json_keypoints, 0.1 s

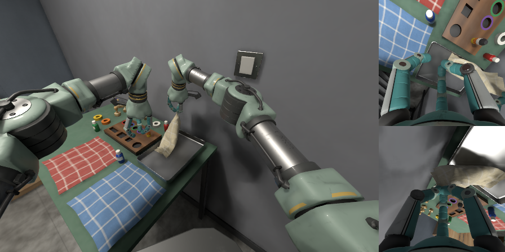R 752 -181 176, 37 -1 -93, -52 83 -21, 0, tips 0 -6 146, 6 1 141, -6 8 147. L 631 5 174, 15 12 -98, 99 6 15, 17, tips 0 7 146, 28 -16 147, -8 -5 147. Base. Head -19 35. Camera 111 -29 533, 78 -26 -57, -32 -95 0
{"right": {"points": [708.2, -180.7, 288.0, 757.3, -189.6, 178.5, 746.9, -173.0, 174.3], "thumb": [0.0, -5.8, 146.2], "index": [5.6, 1.0, 140.9], "middle": [-6.2, 7.8, 146.7]}, "left": {"points": [613.8, -9.8, 292.0, 649.4, 6.2, 177.1, 613.4, 4.0, 171.4], "thumb": [0.0, 6.7, 146.0], "index": [28.4, -16.2, 146.8], "middle": [-8.1, -4.9, 147.2]}, "base": [0.0, 0.0, 0.000], "head": [-0.327, 0.604]}

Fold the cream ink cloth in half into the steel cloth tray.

{"right": {"points": [692.5, -190.9, 300.5, 744.9, -210.7, 191.9, 720.3, -171.8, 183.0], "thumb": [0.0, 19.3, 128.4], "index": [-14.9, -8.5, 124.9], "middle": [24.3, -13.6, 118.3]}, "left": {"points": [613.7, -10.2, 292.1, 648.5, 5.8, 177.0, 614.1, 3.6, 171.6], "thumb": [0.0, 5.9, 145.6], "index": [28.0, -15.7, 146.7], "middle": [-6.7, -3.6, 146.4]}, "base": [0.0, 0.2, 0.000]}
